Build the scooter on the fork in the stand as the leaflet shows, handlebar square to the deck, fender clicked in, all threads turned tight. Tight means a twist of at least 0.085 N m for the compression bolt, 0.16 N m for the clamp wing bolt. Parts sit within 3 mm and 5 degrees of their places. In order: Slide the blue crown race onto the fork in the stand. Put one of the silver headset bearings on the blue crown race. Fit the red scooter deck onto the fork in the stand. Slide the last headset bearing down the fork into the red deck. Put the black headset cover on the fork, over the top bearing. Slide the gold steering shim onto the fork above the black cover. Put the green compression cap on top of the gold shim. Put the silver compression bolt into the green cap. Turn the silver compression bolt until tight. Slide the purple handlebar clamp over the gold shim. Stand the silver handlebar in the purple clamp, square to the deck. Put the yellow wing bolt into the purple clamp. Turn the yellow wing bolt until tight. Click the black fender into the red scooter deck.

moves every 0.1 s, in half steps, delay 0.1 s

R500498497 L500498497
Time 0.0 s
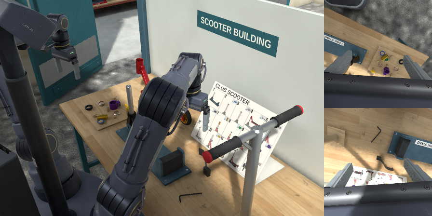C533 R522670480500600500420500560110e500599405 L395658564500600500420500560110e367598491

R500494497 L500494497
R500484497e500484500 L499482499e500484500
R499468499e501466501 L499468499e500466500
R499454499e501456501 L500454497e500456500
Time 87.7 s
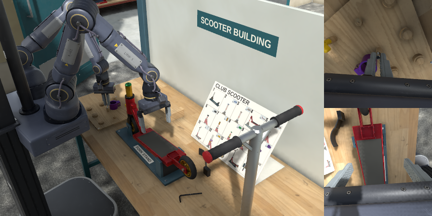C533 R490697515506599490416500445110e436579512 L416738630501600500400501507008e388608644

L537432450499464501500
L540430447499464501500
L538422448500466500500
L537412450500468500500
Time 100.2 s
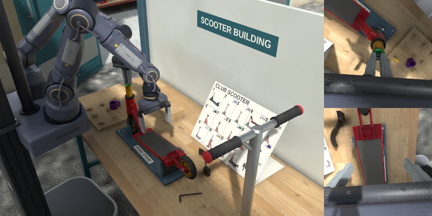C533 R490697515506599490416500445110e435579512 L457679579501600500414501550008e391597617

L494498500500606500500
L494498500500604500500e512522525
L494498500501606499500
L493498502501602499500
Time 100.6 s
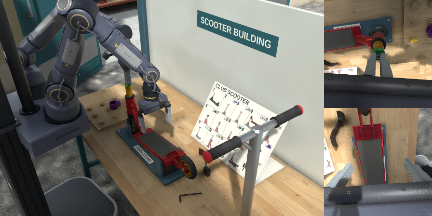C533 R490696515506599490416500445110e435578512 L457679579501600499474501597008e393600622

L494498503501602501500
L494498503501604501500e512524517
L494498503503604500500
L494498503503604500500
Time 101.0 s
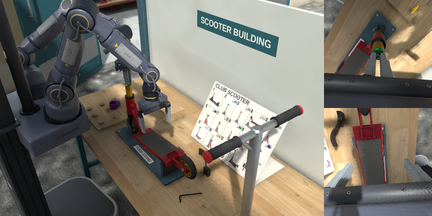C533 R490697515506599490416500445110e435578512 L457679578501600499548501588008e395604626

L494498503503602500500e510524515
L496498504501604499500
L496498504501604499500
L496498504503602500500
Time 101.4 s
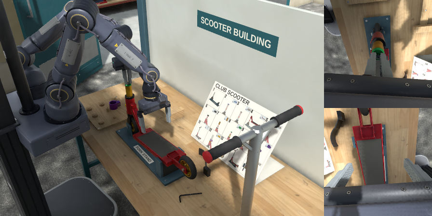C533 R490696515506599490416500445110e435578512 L457679578501600499595500530008e397609629

L496498504503606500500
L497498506501606499500e509524511
L497498506501604499500
L497498506501604499500
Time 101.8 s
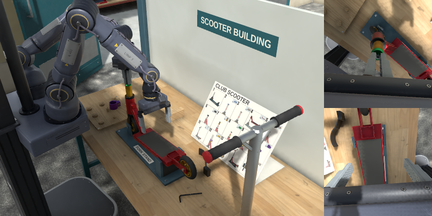C533 R490697515506599490416500445110e435578512 L456679578500600499590499456008e398613631

L499498504501602499500e507520507
L499498504503602497500
L499498504503604497500
L499498504501604499500e506518506
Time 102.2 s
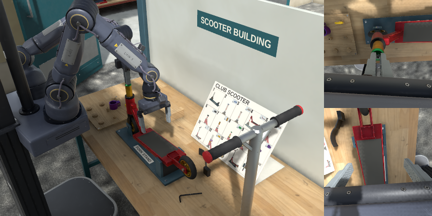C533 R490696515506599490416500445110e435578512 L456679578500600499533499406008e399617633

L500498503501604499500
L500498503501598499500
L500498503501562499500
L499498501500522497500
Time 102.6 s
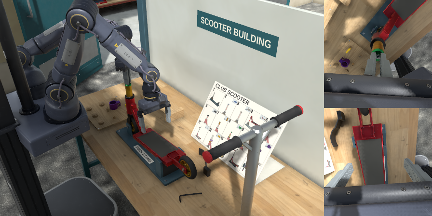C533 R490696515506599490416500445110e435578512 L456679579500600500460500408008e400620634

hold
hold
L499498501500498500512
hold
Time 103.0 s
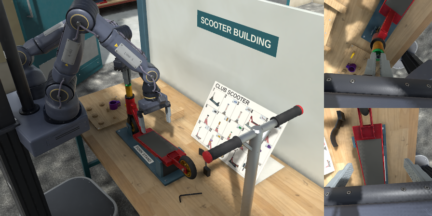C533 R490697515506599490416500445110e435579512 L456679579501600499451500413008e400620635

hold
hold
hold
hold
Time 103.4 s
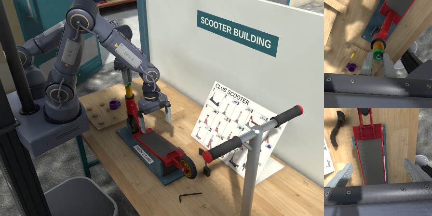C533 R490697515506599490416500445110e435578512 L457679579500600499451499413020e400620634

L497498500500494500500
L497498500500458500500e503502497
L497498500500418500500
L496500499500400500500
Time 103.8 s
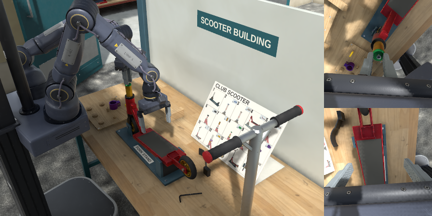C533 R490697515506599490416500445110e435578512 L457679579500600499463500407020e400620634

L496498499500396500500
L497498500500398500500e497486492
L497498500499396501500
L497498500499394501500
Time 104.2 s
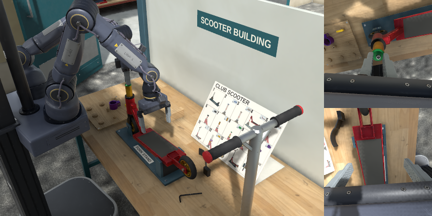C533 R490697515506599490416500445110e435578512 L456679579500600500535500406020e399617633

L497498500500394500500e494484492
L497498500500396500500
L497498500500396500500
L497498500500396500500
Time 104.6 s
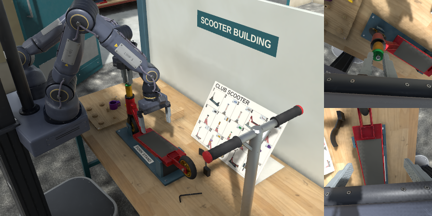C533 R490697515506599490416500445110e435579512 L456679579500600499590499457020e398613631

L497498500500396500500e496484490
L497498500499396501500
L497500500499394501500
L497498500500398500500
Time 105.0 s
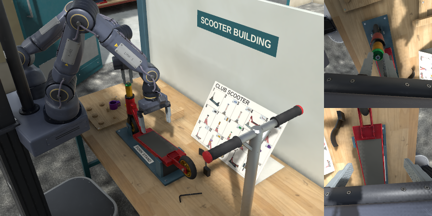C533 R490696515506599490416500445110e436578512 L457679579500600499594500533020e397609629

L496496499500396500500e493484487
L497498500499398499500
L497500500500396500500
L497498500500394500500
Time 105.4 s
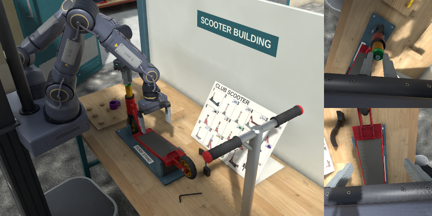C533 R490697515506599490416500445110e435578512 L457679579501600499546500589020e395605626

L497498500499396501500
L496498502497396500500e493484485
L497498500500398500500
L497498500500398500500
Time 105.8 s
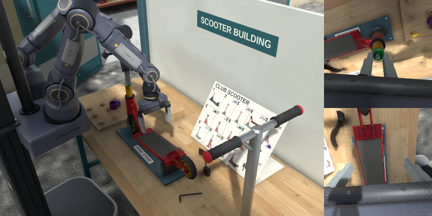C533 R490697515506599490416500445110e435578512 L457679579501600499471501596020e393600622

L497498500500398500500e494486480
L496498502500396500500
L497498500500396500500
L497498500499398499500
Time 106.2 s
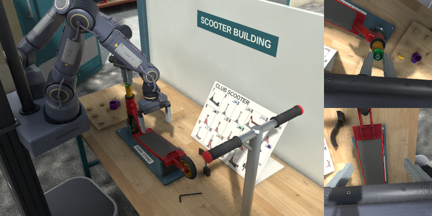C533 R490696515506599490416500445110e436578512 L456679579501600500413501549020e391597617

L497498500499396499500e494490478
L497498500500396500500
L497498500499402501500
L497498500500440500500
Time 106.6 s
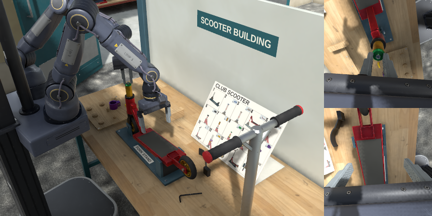C533 R490697515506599490416500445110e435579512 L457679579501600500403501475020e389594612

L496500502500476500500
hold
L497498500500500500480
hold
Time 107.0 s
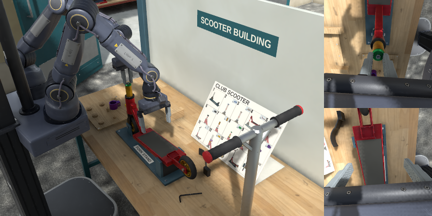C533 R490696515506599490416500445110e435579512 L456679579500600500414500449020e389593609

hold
hold
hold
hold
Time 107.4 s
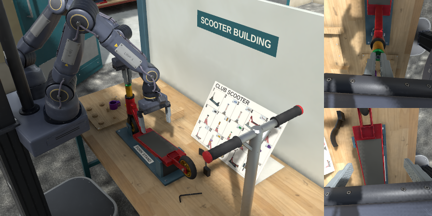C533 R490696515506599490416500445110e435579512 L456679579500600500414500449009e389593609

L499500501499508499500
L499500501499544499500
L499500501501582499500
L497500500501600499500e511514527
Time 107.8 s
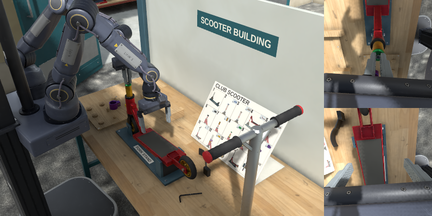C533 R490696515506599490416500445110e435579512 L456679579500600499408500461009e389593610

L497500500501602499500
L497500500500604500500
L496500502500602500500
L496500502501602499500e511520527
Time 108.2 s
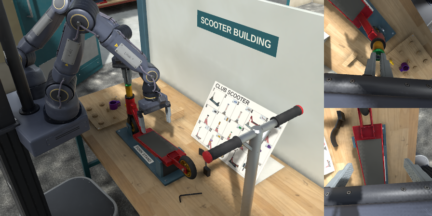C533 R490697515506599490416500445110e436578512 L457679579501600500406501535009e391596616

L496500502501606499500
L496500502500606500500
L496500502500604500500
L496500502500604500500
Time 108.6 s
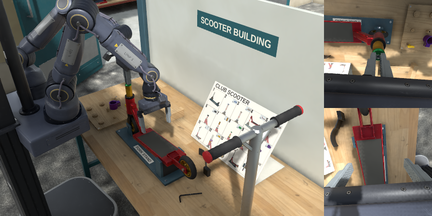C533 R490697515506599490416500445110e435579512 L457679579501600499456501590009e393600621

L496500502501604499500
L496500502501606499500e512524520
L496500502503604500500
L496500502503602500500
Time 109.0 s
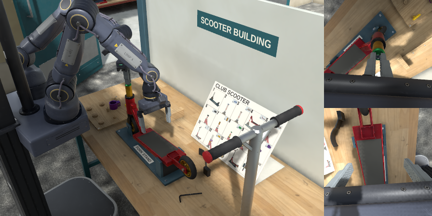C533 R490697515506599490416500445110e435579512 L457679578501600499532501595009e394604625

L494500503500604500500
L496500504500606500500e512526517
L496500504503602500500
L496500504503604500500
